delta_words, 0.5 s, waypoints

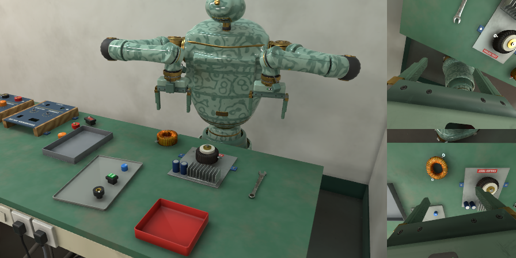R -78 503 1176, 0 100 0, 98 0 -20, 110. L 277 501 1117, 0 100 0, -98 0 21, 110. Base. Camera 694, 0 45 89, 100 0 0

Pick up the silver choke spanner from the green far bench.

R right 1 near 1 tipaway 0 L right 0 B531556530
